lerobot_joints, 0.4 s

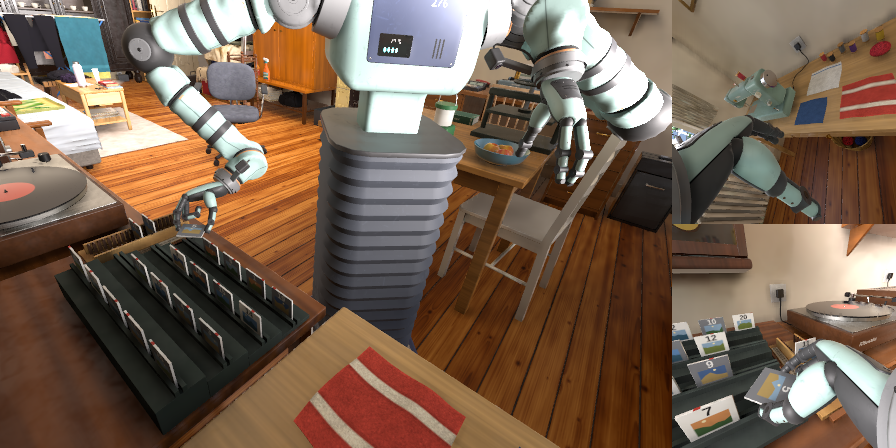R joints -1 74 -83 119 5 -117 -112, 173 -453 815, 74 -8 -66, -5 -100 7, 30, tips 13 10 104, 12 68 105, 5 37 54. L joints 49 40 -42 136 93 -146 131, 389 113 1060, 0 0 -100, -100 0 0, 81, tips 13 10 103, 18 -89 104, 3 -90 105. Torso joints 329. Base. Camera 807 -256 1217, -84 15 -52, 13 99 7
{"right_j1.pos": -0.6, "right_j2.pos": 74.3, "right_j3.pos": -83.5, "right_j4.pos": 119.4, "right_j5.pos": 5.3, "right_j6.pos": -117.2, "right_j7.pos": -112.3, "right_grip.pos": 37, "right_thumb_x.pos": 12.7, "right_thumb_y.pos": 9.8, "right_thumb_z.pos": 104.3, "right_index_x.pos": 12.2, "right_index_y.pos": 67.7, "right_index_z.pos": 105.0, "right_middle_x.pos": 5.1, "right_middle_y.pos": 37.2, "right_middle_z.pos": 54.1, "left_j1.pos": 49.1, "left_j2.pos": 39.8, "left_j3.pos": -41.6, "left_j4.pos": 135.6, "left_j5.pos": 93.5, "left_j6.pos": -146.4, "left_j7.pos": 131.1, "left_grip.pos": 100, "left_thumb_x.pos": 12.7, "left_thumb_y.pos": 10.3, "left_thumb_z.pos": 103.3, "left_index_x.pos": 17.8, "left_index_y.pos": -89.1, "left_index_z.pos": 104.3, "left_middle_x.pos": 3.5, "left_middle_y.pos": -89.6, "left_middle_z.pos": 105.2, "t1.pos": 328.7, "forward.pos": 0.0, "left.pos": 0.0, "turn_left.pos": 0.0}

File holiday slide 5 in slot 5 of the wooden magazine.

{"right_j1.pos": -1.2, "right_j2.pos": 76.4, "right_j3.pos": -82.8, "right_j4.pos": 122.5, "right_j5.pos": 5.8, "right_j6.pos": -118.3, "right_j7.pos": -112.3, "right_grip.pos": 19, "right_thumb_x.pos": 13.6, "right_thumb_y.pos": 18.8, "right_thumb_z.pos": 103.8, "right_index_x.pos": 13.0, "right_index_y.pos": 58.9, "right_index_z.pos": 104.1, "right_middle_x.pos": 5.1, "right_middle_y.pos": 38.0, "right_middle_z.pos": 52.8, "left_j1.pos": 49.1, "left_j2.pos": 39.8, "left_j3.pos": -41.6, "left_j4.pos": 135.6, "left_j5.pos": 93.5, "left_j6.pos": -146.4, "left_j7.pos": 131.1, "left_grip.pos": 100, "left_thumb_x.pos": 12.7, "left_thumb_y.pos": 10.3, "left_thumb_z.pos": 103.3, "left_index_x.pos": 17.8, "left_index_y.pos": -89.1, "left_index_z.pos": 104.3, "left_middle_x.pos": 3.5, "left_middle_y.pos": -89.6, "left_middle_z.pos": 105.2, "t1.pos": 328.7, "forward.pos": 0.0, "left.pos": -0.1, "turn_left.pos": 0.0}
